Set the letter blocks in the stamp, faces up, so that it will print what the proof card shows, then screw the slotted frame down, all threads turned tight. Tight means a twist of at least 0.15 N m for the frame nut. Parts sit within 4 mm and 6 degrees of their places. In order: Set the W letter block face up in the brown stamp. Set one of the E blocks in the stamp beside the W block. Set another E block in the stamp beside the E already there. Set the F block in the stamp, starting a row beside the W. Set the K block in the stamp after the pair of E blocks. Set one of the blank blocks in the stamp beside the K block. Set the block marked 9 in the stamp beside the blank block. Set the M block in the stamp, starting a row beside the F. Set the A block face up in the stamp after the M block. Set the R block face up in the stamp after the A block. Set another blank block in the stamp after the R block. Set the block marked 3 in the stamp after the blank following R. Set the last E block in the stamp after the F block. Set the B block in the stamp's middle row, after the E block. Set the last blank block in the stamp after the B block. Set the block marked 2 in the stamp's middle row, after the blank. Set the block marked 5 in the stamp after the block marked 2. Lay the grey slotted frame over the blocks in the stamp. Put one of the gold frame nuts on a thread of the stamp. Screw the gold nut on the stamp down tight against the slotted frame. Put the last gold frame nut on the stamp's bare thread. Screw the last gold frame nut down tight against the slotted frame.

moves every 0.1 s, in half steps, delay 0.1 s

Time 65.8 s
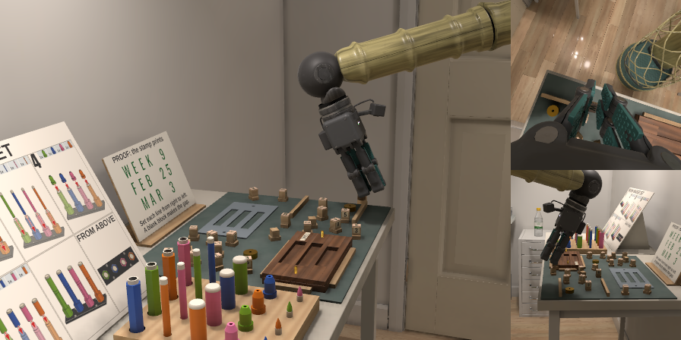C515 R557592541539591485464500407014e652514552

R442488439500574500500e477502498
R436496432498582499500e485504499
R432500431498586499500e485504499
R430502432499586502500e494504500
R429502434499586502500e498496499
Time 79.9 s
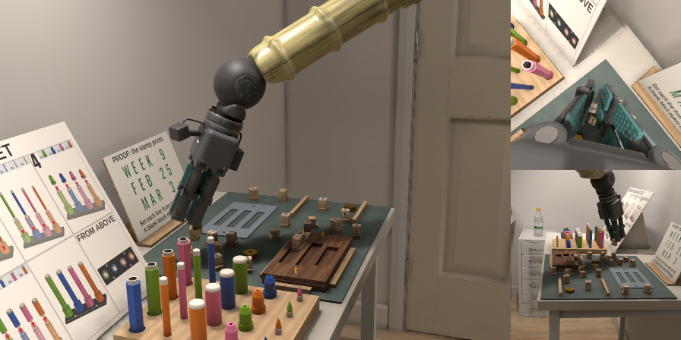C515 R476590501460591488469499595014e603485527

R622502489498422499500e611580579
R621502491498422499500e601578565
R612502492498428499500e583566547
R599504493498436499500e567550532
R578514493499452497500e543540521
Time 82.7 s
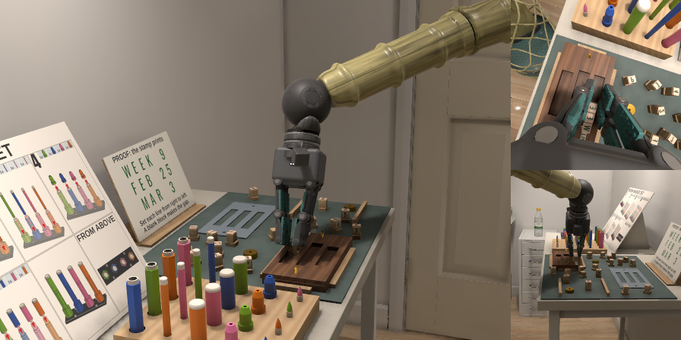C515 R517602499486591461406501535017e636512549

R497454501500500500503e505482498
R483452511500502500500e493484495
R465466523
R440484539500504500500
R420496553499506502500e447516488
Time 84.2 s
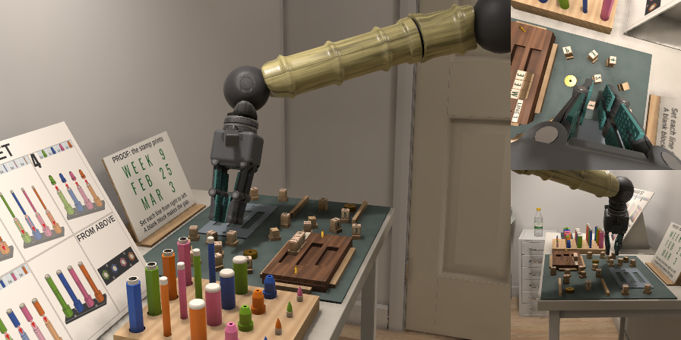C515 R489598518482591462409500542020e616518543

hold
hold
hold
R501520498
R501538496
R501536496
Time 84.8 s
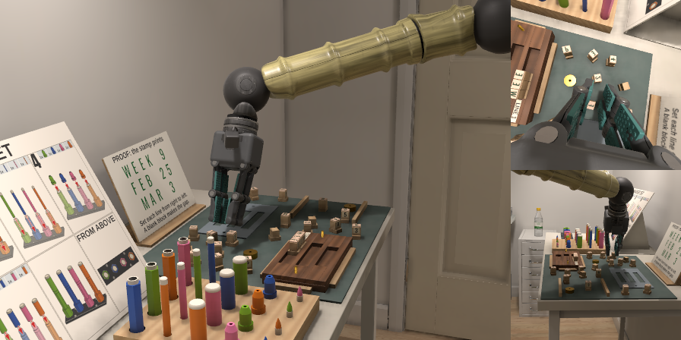C515 R489600518482591462409500542020e616519544

R501518498
R500506500
hold
R500500500500500500492
hold
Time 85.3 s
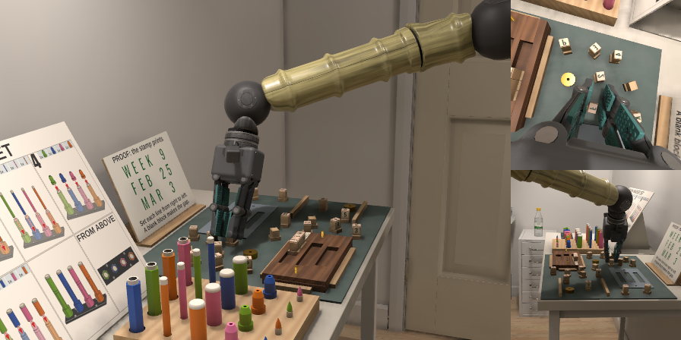C515 R489605517482591462409500542020e616521543

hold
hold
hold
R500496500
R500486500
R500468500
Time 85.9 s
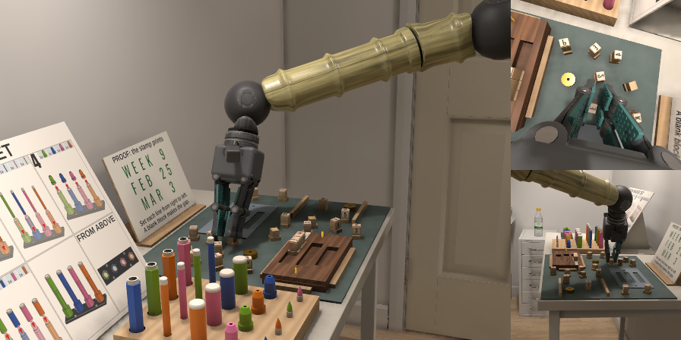C515 R489604517482591462409500542014e616521544

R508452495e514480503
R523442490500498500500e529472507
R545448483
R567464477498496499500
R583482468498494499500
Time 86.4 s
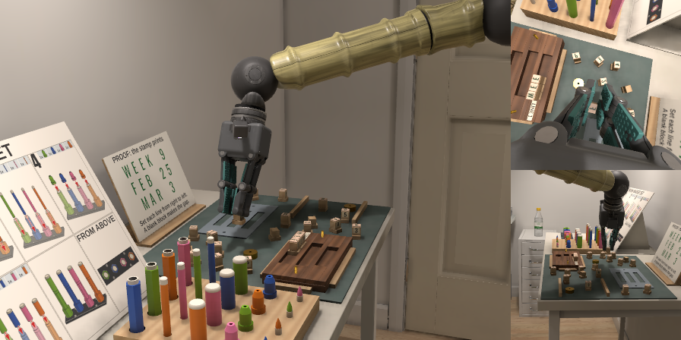C515 R495592515482591462409500542014e622514545

R595494464500494500500e580484520
R597498465500494500500
R593500465498494499500
R575508471498494499500
R553520480
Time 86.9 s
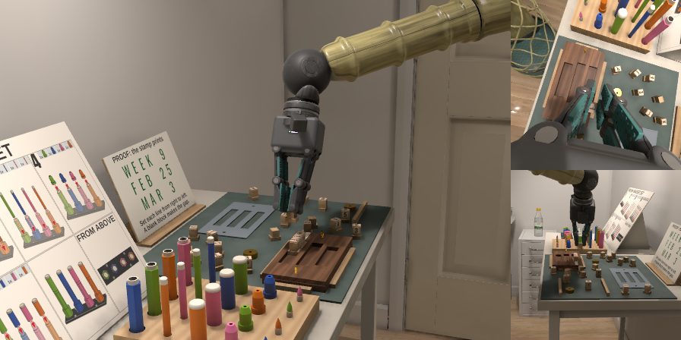C515 R519590506484591461407499537014e643508550

R531522486
R513516494499498497500
R503508499
R500504500
R500502500
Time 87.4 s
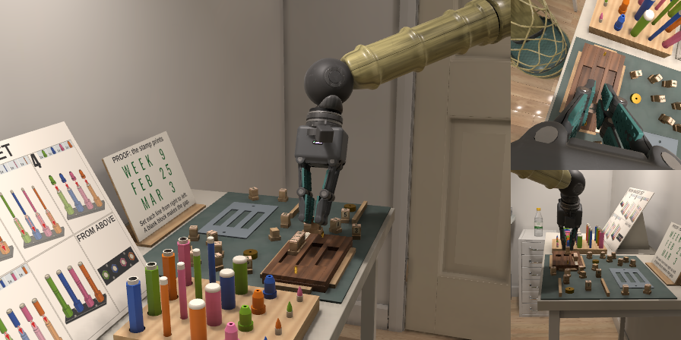C515 R527594503485591460406500535014e648508551

hold
hold
hold
R500516500e499510502
R500528500e497518503
R500528500e497518503
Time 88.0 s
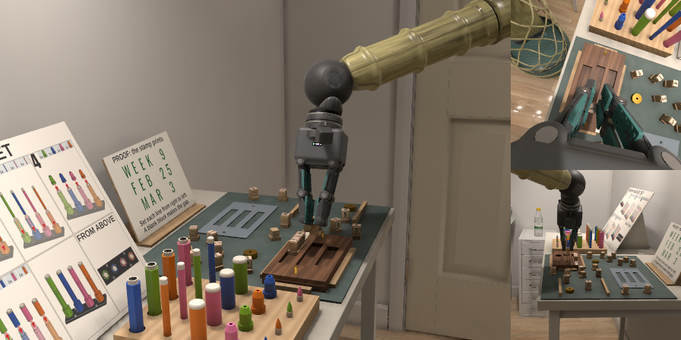C515 R527595503485591460406500535014e648509551

R500520500e497508501
R501514498502502501500e496508500
R500510500e497508501
R499506502500500500500e502502501
R500504500e498500499
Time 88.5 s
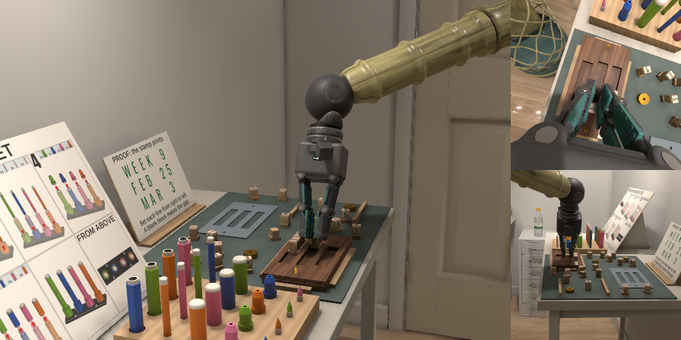C515 R527601503485591461407500536014e647512551

R500502500e500502500
hold
R500500500
hold
hold
R500500500500500500503
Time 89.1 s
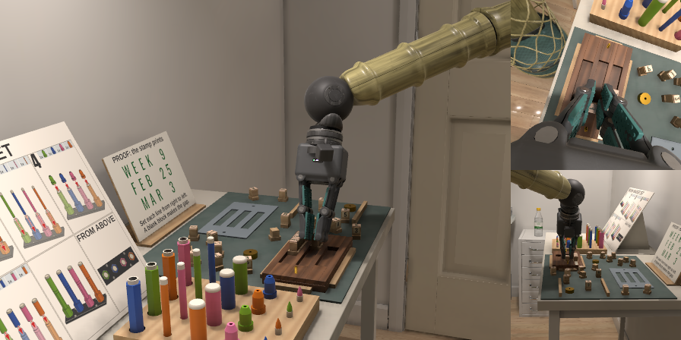C515 R527602503485591461406500535014e647513551

hold
hold
hold
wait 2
R500476500
R498454499500502500507
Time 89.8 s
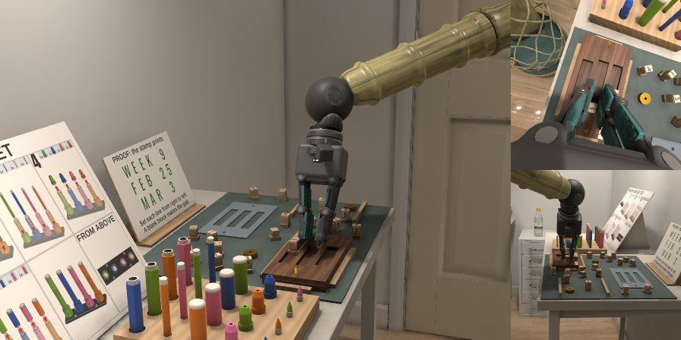C515 R527602504485591461406500535017e647513551

R489452502503514499500
R476468506503528497500e495462492
R459484512506548496500e480452486
R448496518509564493500e459440478
R438500523510576491500e440424466
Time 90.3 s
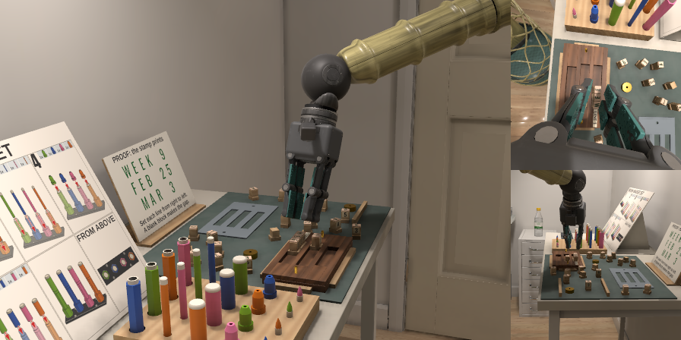C515 R521593506478592469420501560024e646503549

R432502527508584490500e422414453
R430502531507588488500e409412441
R431502534507590488500e398418431
R432502536505592487500e395432427
R436502538501592485500e395450427
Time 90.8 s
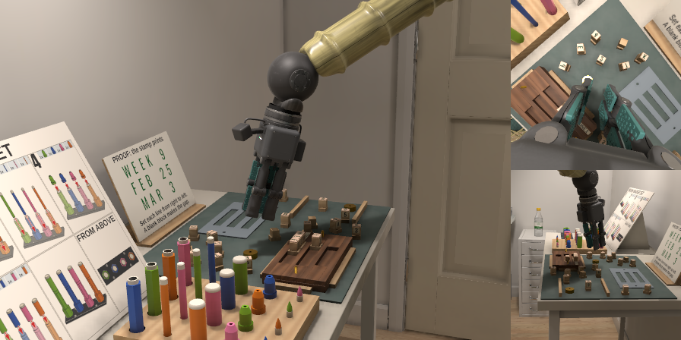C515 R502593514474596496488501599024e624482536

R440502539499592485500e399468429
R443504538499590487500e405488435
R445504537496590488500e412504445
R448502536494590489500e420516452
R448502534490590492500e428526459
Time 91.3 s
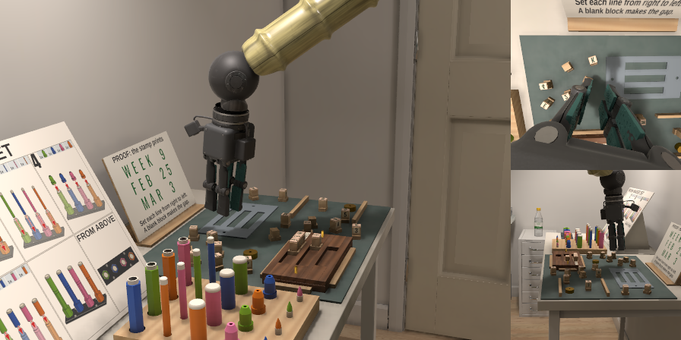C515 R486594524490599509568500573024e598476518

R452504531490590494500e436534467
R459504529490584494500e447536475
R465504523491574496500e458534482
R475518516494558500500e469534490
R481532510496540500500
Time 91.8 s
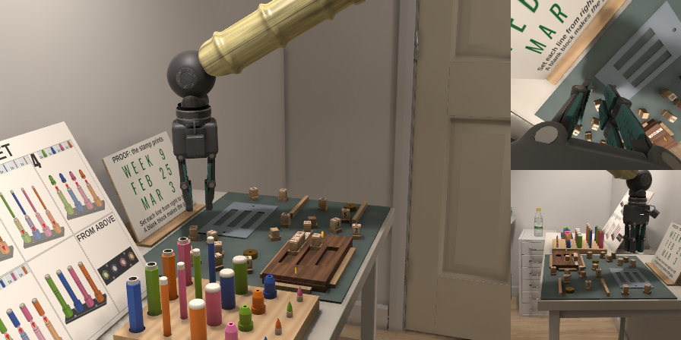C515 R475595532500600502600500505024e582485510

R492528505497520501500
R497514501
hold
R500502500
hold
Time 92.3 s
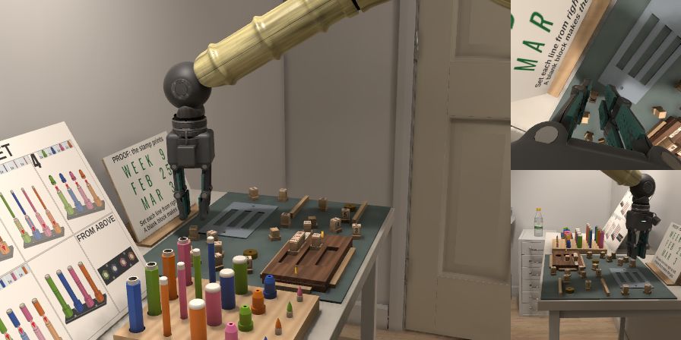C515 R473600533500600500600500492024e579490510

R500502500
hold
hold
hold
R501518498
R500534496500498500500
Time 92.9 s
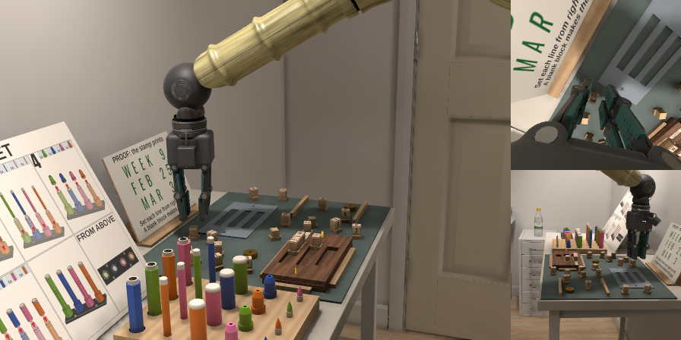C515 R473600533500600500600500492024e579490510

R499532497
R500518500500498500488
hold
hold
hold
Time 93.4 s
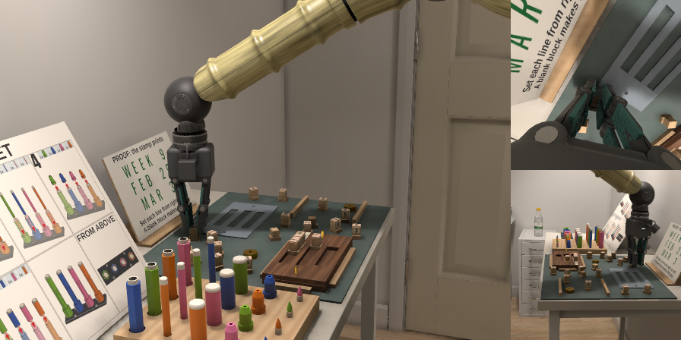C515 R473606532500600500600500493013e577494510

hold
R500498500
R500492500
R500476500
R500460500500498500500
R504446495500488500500e516470502
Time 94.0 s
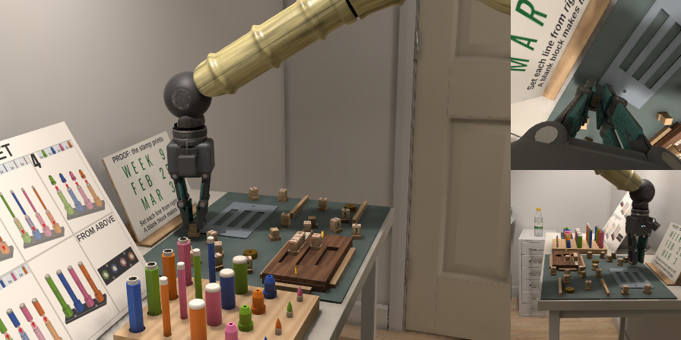C515 R473603533500600500600500493014e578492510

R511444489500472500500e525466507
R517456483500452500500e529472513
R522474476500436500500e531482519
R526490467500422500500e534488524
R530498462500414500500e535492526
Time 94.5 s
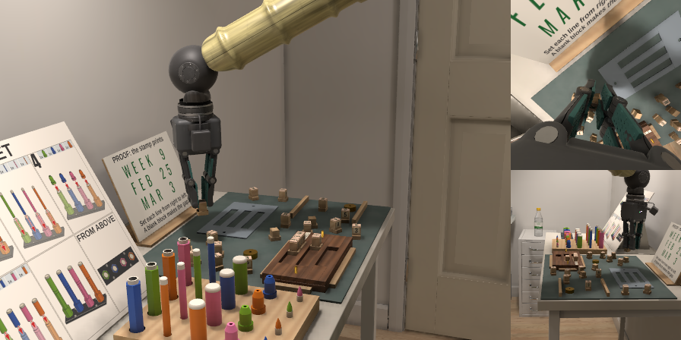C515 R477592528500600500594500534014e584484512

R534500457498410499500e537494527
R536500456498410499500e537496527
R539498455500410500500e538498530
R542498452500410500500e539498528
R545500451498410499500e539500528
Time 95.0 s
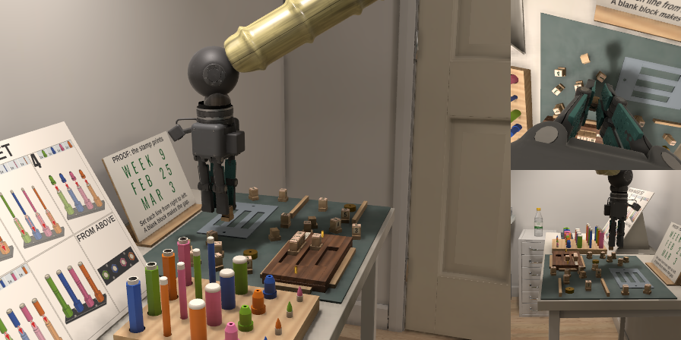C515 R487592516499600501536500593014e594482520

R547500450498410499500e539502528
R551500451500410500500e539504528
R555500453500408500500e541504527
R557500453499410497500e541506527
R558500454499414497500e541508527
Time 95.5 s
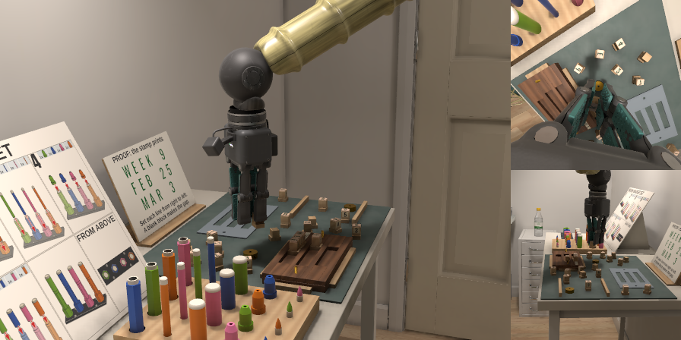C515 R501592503499600500452499587014e606482527

R556500460498420499500e543510527
R553502467498426499500e538510523
R540512475500444500500e523514518
R526524482500464500500
R512522492499482497500
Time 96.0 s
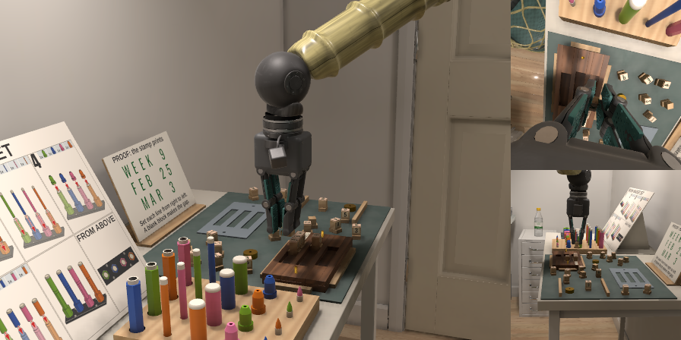C515 R514594494499600500408499540014e615485533

R504512500
hold
R500502500500500500500
hold
hold
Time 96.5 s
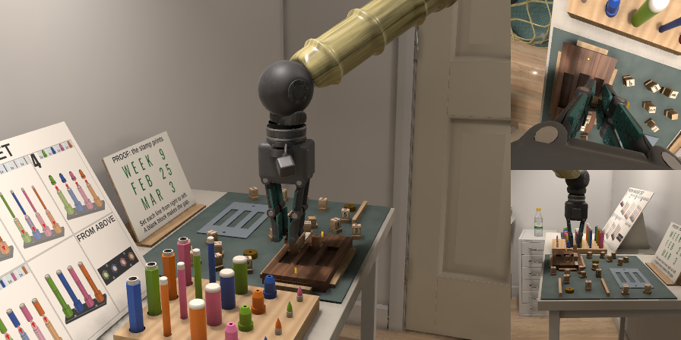C515 R515596493500600500406500535014e615486534

hold
R500504500504500500500
R500508500507500498500
R498516499
R498524499
R500524500
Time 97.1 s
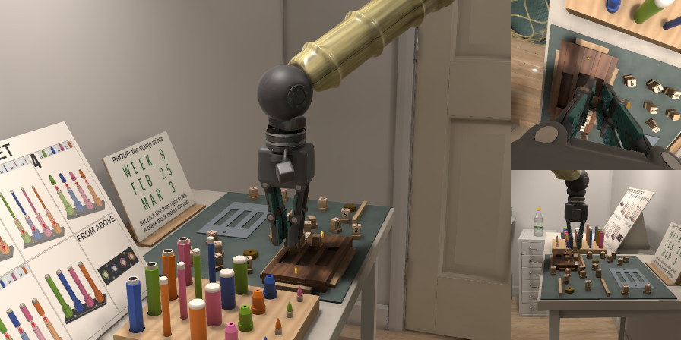C515 R515598493501600503406500535014e613486533

R500518500
R502514501e499510504
R503510503e502510505
R501508503e501506503
R500504500502500501503e500500500
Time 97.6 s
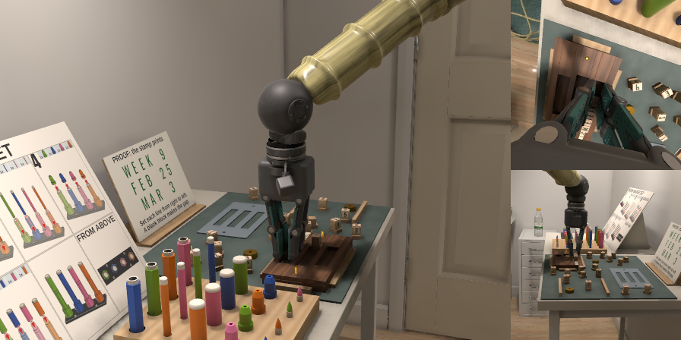C515 R515603494501600503406500535014e612489533

R498504499
hold
hold
hold
hold
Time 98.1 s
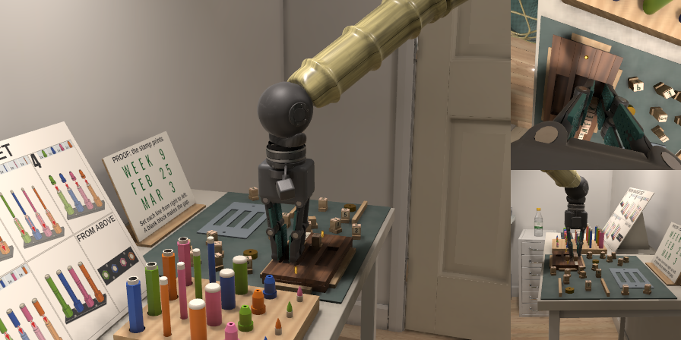C515 R515604494501600504406500535017e612489533

hold
hold
hold
R500476500
R501454503497498501507
R501450515490490503500
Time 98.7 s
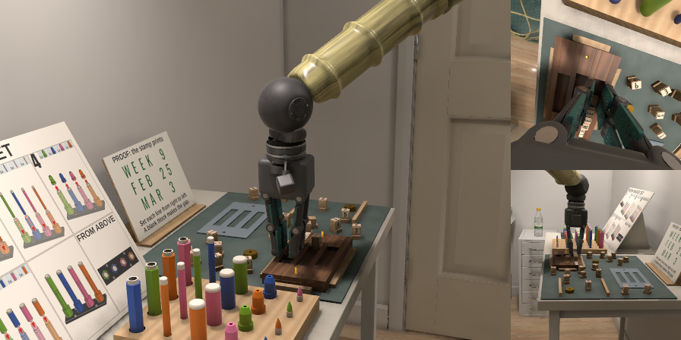C515 R515601494501600504406499535017e612488533

R499462532483478504500e551530535
R493478557472464506500e562570552
R491490574462452505500e556602556
R489494584456446502500e538614547
R488496587455444500500e506606528
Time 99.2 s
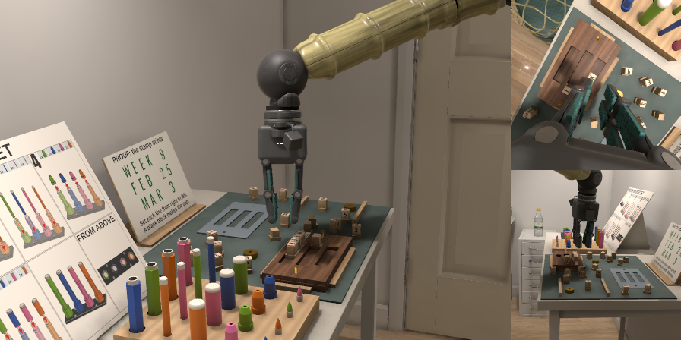C515 R514593508500598479400501504024e626499543

R488512575463452496500e479592511
R490534554474464496500
R494534528486480497500
R496518509
R500506500500498500500
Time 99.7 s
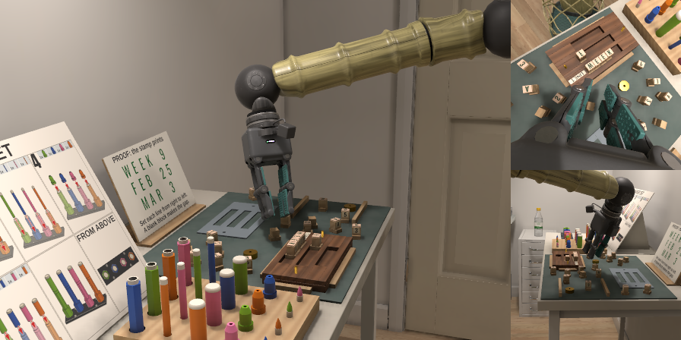C515 R512598523513589456404500472024e622521546

R501504498
hold
hold
R501500498
hold
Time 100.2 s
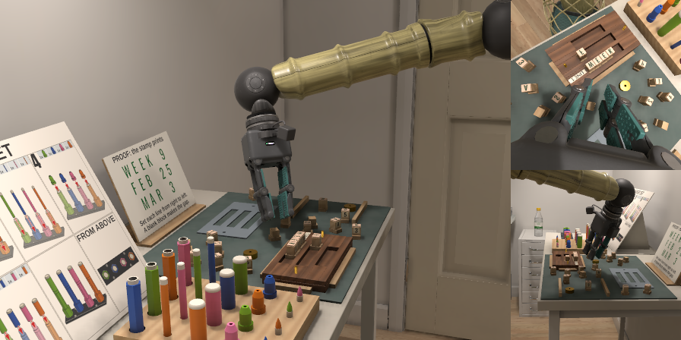C515 R512598523513589456404500471024e622521546

hold
hold
R500518500
R502536501500498500500
R503532499
R500516500500500500488
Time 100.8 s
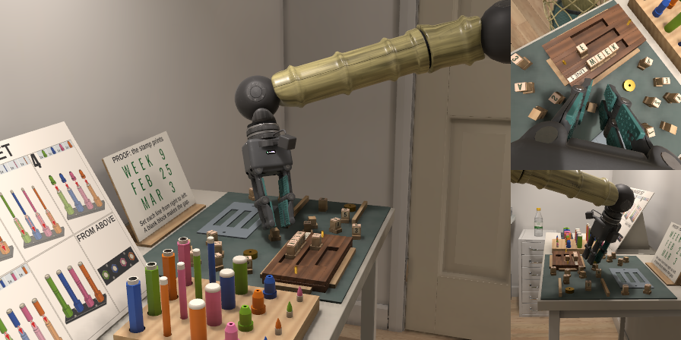C515 R512604523513589456404500470024e621523546

R498506499
hold
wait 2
R501500498
R501494498
R500478500e502494501
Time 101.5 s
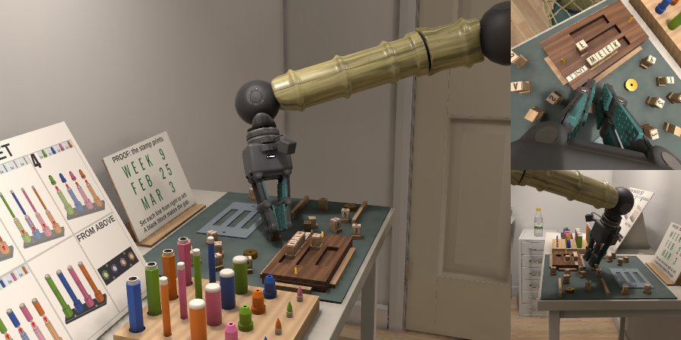C515 R512605523513589457404500471014e621524546

R499460497500502500500e510488502
R502446479500510500500
R503442458500522500500
R505454431500540500500
R506474408500554500500e544462508
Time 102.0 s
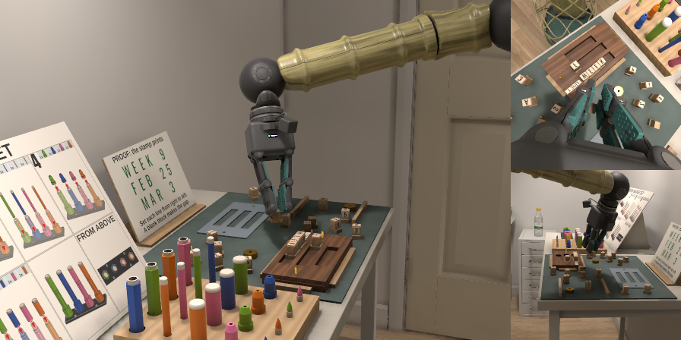C515 R512593516508589456401500483014e624518547

R507488398498560499500e545464507
R508498402498558499500e533462502
R506512423498546499500e522470500
R504522446497532501500e507484498
R502522473498516499500e500500500
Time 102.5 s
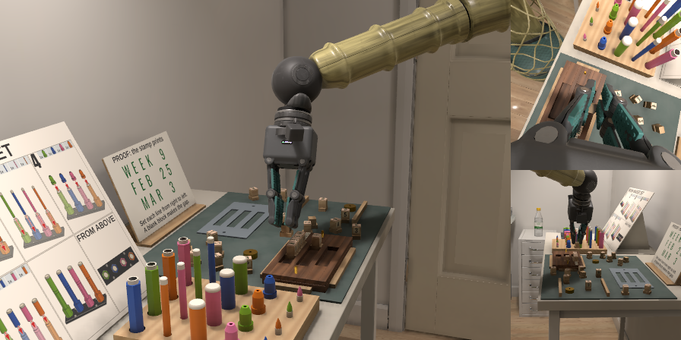C515 R514592492486589457405500531014e633507547

R500512494500504500500
hold
R500502500
R500502500
hold
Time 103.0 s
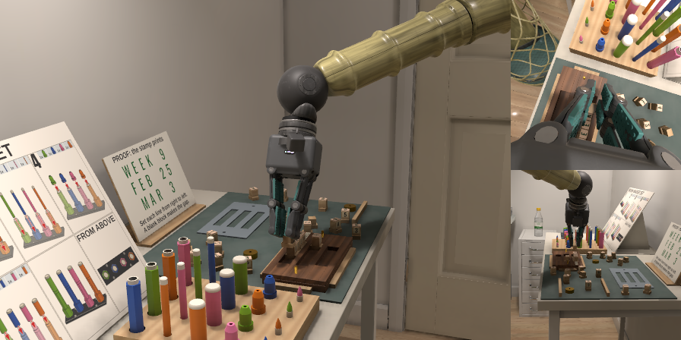C515 R514595490484589457406500535014e633508547

hold
hold
R499512497
R500526500
R500528500
R500520500
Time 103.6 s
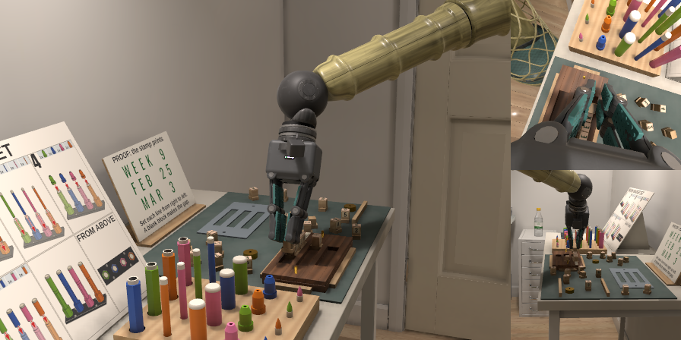C515 R514598490484589457406500535014e633509547

R502512501
R501510503
R501508503
R499506502500502500503
R500502500
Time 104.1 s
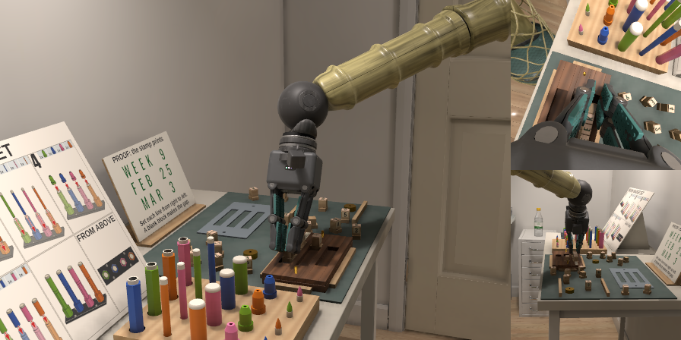C515 R514601491484589457406500535014e632511548

hold
hold
hold
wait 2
R500476500
R501454503500498500507e511484500
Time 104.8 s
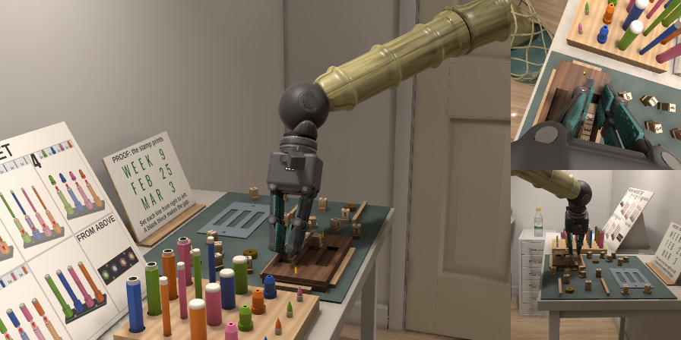C515 R514601491484589457407500536017e632511548

R506452517500488500500
R513464537500474500500
R524482565500458500500
R533494588502444501500
R541500606502432501500e502536507
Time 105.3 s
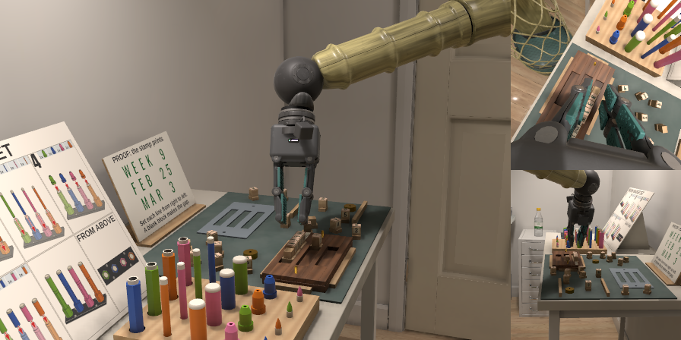C515 R519592502494589455401500512024e636510549

R545502618503424499500e492532503
R547504623503420499500e487520499
R546502625503420499500e482512497
R546500625504422500500e482506497
R543502626504422501500
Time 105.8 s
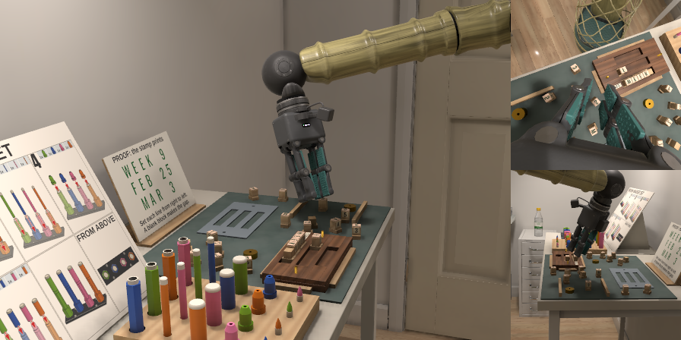C515 R531592535524590463417499444024e635517550

R540502618502426501500
R535504604503436499500
R525518578504450500500e494506500
R517532556504466500500e497516501
R508530529502482501500
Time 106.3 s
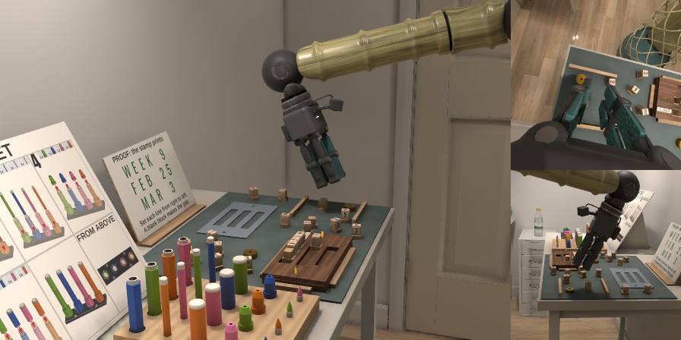C515 R540595561539590482461499408024e633517549

R501516509
hold
R499500497
hold
R500502500
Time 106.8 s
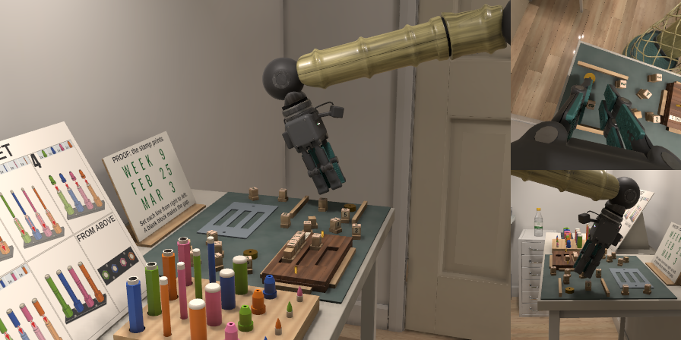C515 R541598564539591485466499406024e633519549

hold
hold
hold
R500518500
R500536500500498500500
R500534500
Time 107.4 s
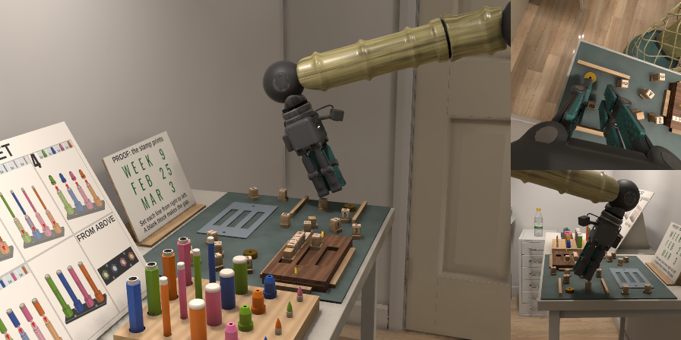C515 R541601564539591485466500406024e633520549

R500520500500500500488
hold
hold
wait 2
R500498500
R500492500
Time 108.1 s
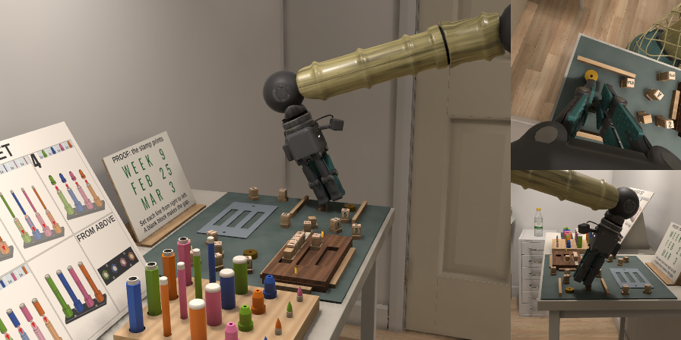C515 R541604564540591485466499406014e632522549

R500476500e502494501
R500460496e506486500
R493448478500510500500e507476498
R485442456501526498500e503474497
R475454426501542498500e503478497
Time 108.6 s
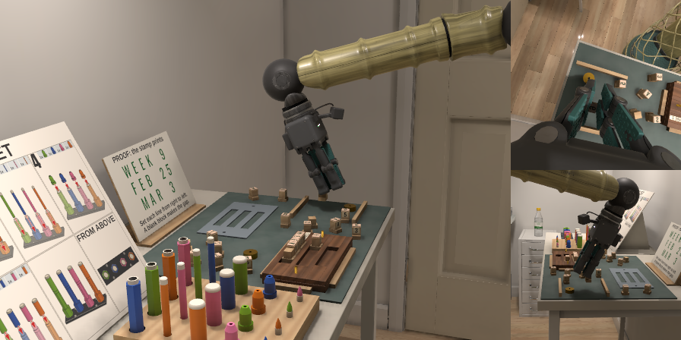C515 R540597562539591484463499407014e633519549

R468474400500556500500e504488500
R460490382500570500500e510498502
R453496371500578500500e510498502
R451500365498580499500e508496501
R451498365497580501500e508492501
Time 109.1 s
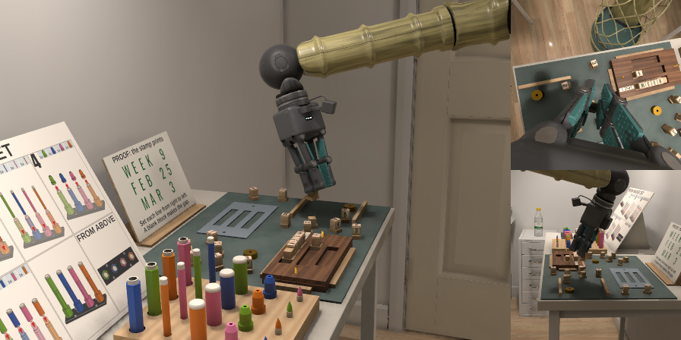C515 R531590535525591467420501440014e634515549

R450498367497580501500e509482499
R452498370497578501500e501476496
R454500379499572502500e494472493
R459502396499566502500
R468514421497550501500
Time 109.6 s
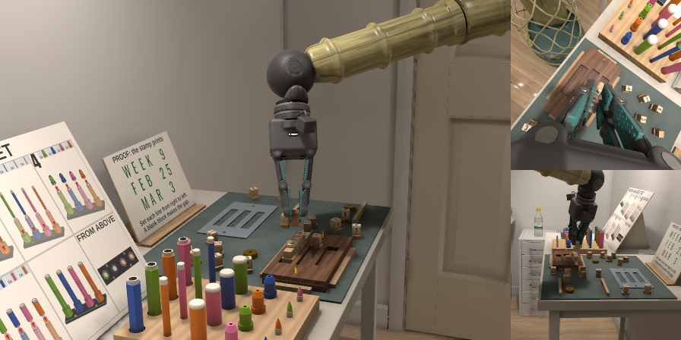C515 R518590499497591459400501508014e634509548

R478524446497534501500
R489520474499518502500
R497512492
hold
R500504500
